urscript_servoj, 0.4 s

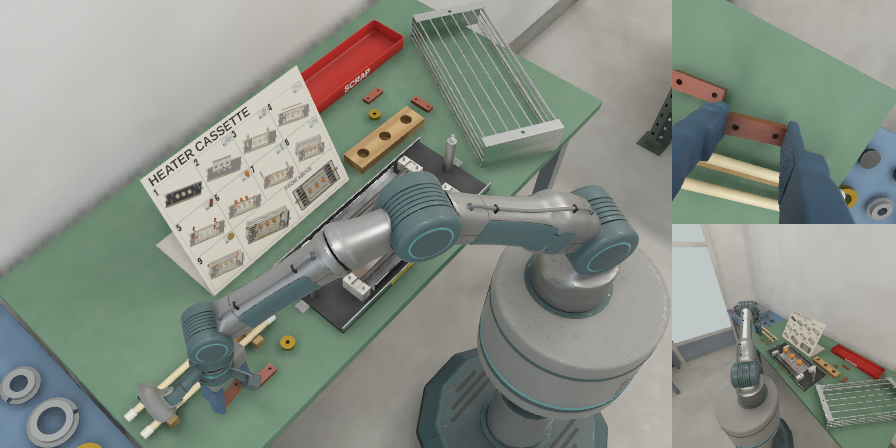R joints -62 54 65 4 56 53, 352 646 56, -1 9 -100, -14 99 9, 55. Torso joints 173. Base. Camera -171 858 1347, 41 -41 -82, -72 -69 -2
servoj([-1.0905, 0.9448, 1.1356, 0.0623, 0.9817, 0.9174])
rq_move(99)
set_torso([0.173])
set_base([0.000, 0.000, 0.0000])

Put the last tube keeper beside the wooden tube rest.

servoj([-1.1068, 1.0556, 1.0184, 0.0634, 0.9576, 1.0575])
rq_move(127)
set_base([0.000, 0.000, 0.0004])
